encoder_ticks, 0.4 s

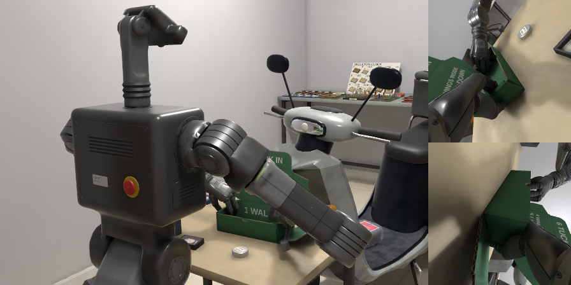R joints 31 46 -57 105 29 -20 -47, 512 -131 806, 85 -1 -53, 1 100 0, 0, tips 11 40 123, 23 52 125, 6 51 124, -10 43 56, -22 42 51. L joints 46 39 -60 100 74 -52 -49, 454 72 811, 27 -8 -96, -1 100 -9, 3, tips 15 -38 123, 23 -56 124, 4 -56 124, -10 -43 56, -22 -41 51. Torso joints 293. Base. Camera -787 -795 1407, 79 58 -22, 58 -81 -4
2396,2573,1403,3241,2374,1818,1510,0,11,40,123,23,52,125,6,51,124,-10,43,56,-22,42,51,2568,2493,1370,3191,2892,1454,1489,3,15,-38,123,23,-56,124,4,-56,124,-10,-43,56,-22,-41,51,293,0,0,2048

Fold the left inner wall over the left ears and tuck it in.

2397,2571,1395,3230,2379,1819,1508,0,21,77,103,18,33,116,5,34,114,-10,43,56,-22,42,51,2475,2525,1441,3161,3118,1558,1197,0,20,-72,105,21,-40,116,5,-39,114,-10,-44,56,-22,-42,51,293,0,0,2048
